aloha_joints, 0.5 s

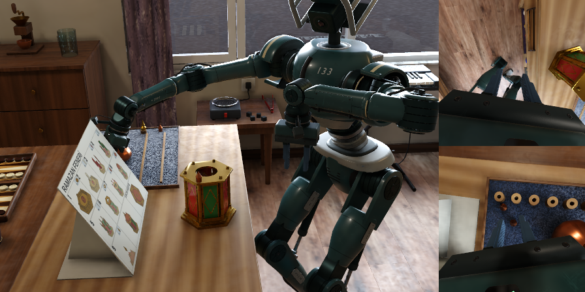R joints 73 44 -75 59 -114 64 -151, 658 -393 60, 41 -9 -91, -21 -98 1, 30. L joints 112 55 -101 129 -75 88 -71, 338 192 197, 0 0 -100, 60 -80 0, 40. Torso joints 344. Base. Camera 1232 1194 880, -49 -76 -42, -83 56 -3
[1.961, 0.962, -1.756, 2.255, -1.312, 1.540, -1.232, 0.37, 1.272, 0.762, -1.315, 1.031, -1.990, 1.121, -2.631, 0.28, 0.344, 0.000, 0.000, 0.000]

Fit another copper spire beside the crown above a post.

[1.961, 0.962, -1.756, 2.255, -1.312, 1.540, -1.231, 0.37, 1.226, 0.736, -1.325, 0.984, -1.998, 1.060, -2.638, 0.24, 0.344, 0.000, 0.000, 0.000]
